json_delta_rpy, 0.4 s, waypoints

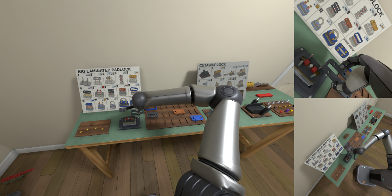R 499 -221 92, 0 0 -100, 90 -44 0, 35, tips 13 16 104, 20 63 105, 5 64 105, -8 36 47. Base. Head -32 40. Camera 123 -47 542, 65 -41 -64, -53 -85 0

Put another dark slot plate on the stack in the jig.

{"arm": {"position": {"x": 11.1, "y": 54.7, "z": -5.9}, "rotation": {"roll": 0.3, "pitch": 0.0, "yaw": 0.1}, "grip": 0.25, "thumb": {"thumb_x": 2.0, "thumb_y": 21.8, "thumb_z": -6.1}, "index": {"index_x": -0.9, "index_y": -11.6, "index_z": -2.1}, "middle": {"middle_x": -0.2, "middle_y": -11.6, "middle_z": -3.1}, "ring": {"ring_x": 0.0, "ring_y": -0.4, "ring_z": 0.4}}, "base": {"forward": -0.1, "left": -0.1, "turn_left": 0.0}, "head": {"pan": 0.2, "tilt": 0.0}}
